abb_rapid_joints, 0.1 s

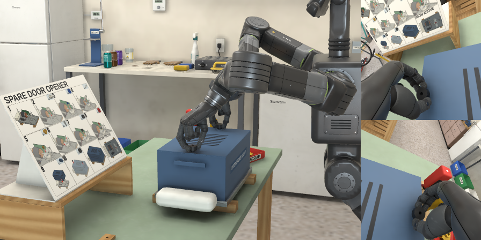R joints 119 21 -112 125 -104 90 -48, 389 -80 200, 0 0 -100, 87 -49 0, 18, tips 14 31 124, 23 65 124, 6 64 124, -10 40 62, -21 39 56. L joints 117 51 -114 131 63 -86 106, 419 217 201, -1 0 -100, -90 -43 1, 18, tips 18 -31 124, 23 -63 125, 6 -64 125, -10 -40 62, -21 -40 56. Torso joints 297. Base. Camera 75 1726 630, 24 -95 -22, -97 -25 0
T_ROB_R: MoveAbsJ [118.9,20.9,-112.2,125.4,-104.3,90.2,-47.7], vmax, fine, tool0;
T_ROB_R: g_MoveTo 18.4;
T_ROB_R: Set_thumb [14.5,30.7,123.6];
T_ROB_R: Set_index [23.3,64.6,124.4];
T_ROB_R: Set_middle [5.6,63.6,123.8];
T_ROB_R: Set_ring [-9.8,39.9,62.2];
T_ROB_R: Set_little [-21.0,39.3,56.2];
T_ROB_L: MoveAbsJ [117.1,51.1,-114.1,130.5,63.1,-85.7,106.0], vmax, fine, tool0;
T_ROB_L: g_MoveTo 17.7;
T_ROB_L: Set_thumb [18.5,-30.6,123.6];
T_ROB_L: Set_index [23.3,-63.1,124.7];
T_ROB_L: Set_middle [5.7,-63.7,124.5];
T_ROB_L: Set_ring [-10.0,-40.1,61.9];
T_ROB_L: Set_little [-21.4,-39.6,56.2];
Set_torso [297.0];
Set_base [0.0,0.0,0.0];

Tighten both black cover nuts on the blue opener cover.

T_ROB_R: MoveAbsJ [117.9,13.5,-111.8,114.6,-89.7,99.3,-27.7], vmax, fine, tool0;
T_ROB_R: g_MoveTo 3.5;
T_ROB_R: Set_thumb [17.8,56.2,113.7];
T_ROB_R: Set_index [22.3,51.7,120.4];
T_ROB_R: Set_middle [5.8,53.5,119.8];
T_ROB_R: Set_ring [-9.8,39.9,59.5];
T_ROB_R: Set_little [-20.0,39.8,54.5];
T_ROB_L: MoveAbsJ [119.3,62.1,-116.6,131.2,62.8,-65.5,72.3], vmax, fine, tool0;
T_ROB_L: g_MoveTo 2.8;
T_ROB_L: Set_thumb [16.7,-55.6,114.6];
T_ROB_L: Set_index [21.3,-50.0,120.7];
T_ROB_L: Set_middle [5.5,-51.9,119.4];
T_ROB_L: Set_ring [-10.0,-40.1,59.2];
T_ROB_L: Set_little [-20.4,-40.6,54.5];
